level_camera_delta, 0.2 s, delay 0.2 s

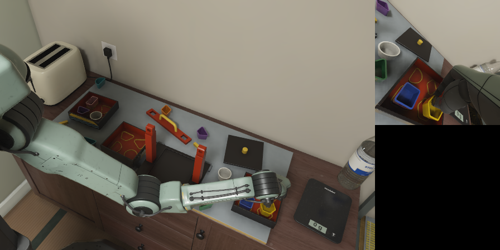R 353 928 530, 16 98 -13, 56 2 83, 0, tips 19 48 148, 22 64 150, 8 54 75, -14 52 67. Base. Camera 1798, 5 72 69, 100 -7 0

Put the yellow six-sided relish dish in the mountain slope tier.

R500519499500500500501t502512496i502489496m500499501r500500500 B500500500
